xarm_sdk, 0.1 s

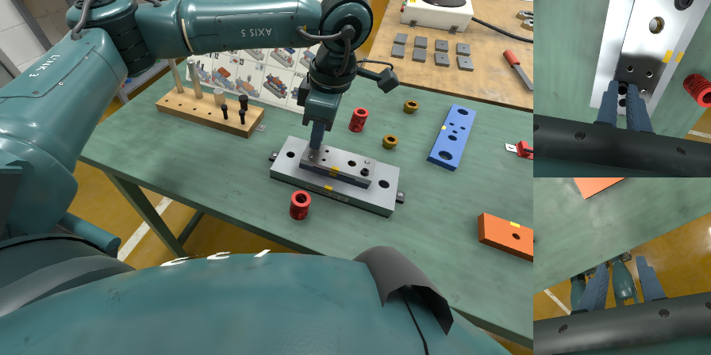R 309 -266 146, 0 0 -100, -23 -97 0, 36. L 458 84 77, 2 1 -100, -100 -5 -2, 12. Base. Head 24 52. Camera 98 31 404, 56 25 -79, 41 -91 0
right.set_servo_cartesian([309.5, -266.3, 145.9, 180.0, -0.2, -13.5])
right.set_gripper_position(276)
left.set_servo_cartesian([458.0, 83.6, 76.6, -179.1, 0.3, -87.1])
left.set_gripper_position(90)
base.move(0.0, 0.0, 0.0)
head.move(24.1, 52.1)

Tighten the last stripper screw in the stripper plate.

right.set_servo_cartesian([309.2, -266.3, 146.1, 180.0, -0.2, -13.6])
left.set_servo_cartesian([455.8, 83.6, 76.6, -179.3, 0.7, -97.9])
left.set_gripper_position(3)
base.move(-0.1, 0.0, 0.0)
